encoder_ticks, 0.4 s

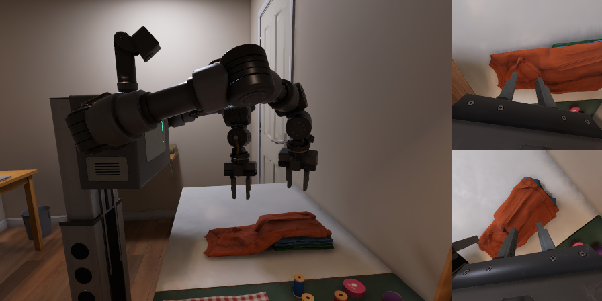R joints 108 13 -111 82 -59 21 -81, 606 -64 206, 7 25 -97, 91 -42 -4, 39. L joints 101 5 -102 112 -70 3 95, 425 5 147, 1 -11 -99, 98 -21 4, 38. Torso joints 732. Base. Camera 403 -848 468, -3 98 -18, 100 3 -2
3276,2194,779,2978,1372,2283,1127,39,3196,2108,891,3323,1250,2087,3124,38,732,0,0,2048

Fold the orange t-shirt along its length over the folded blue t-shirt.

3312,2240,771,3095,1399,2304,1009,43,3230,2182,870,3412,1277,2095,3232,41,733,0,0,2048
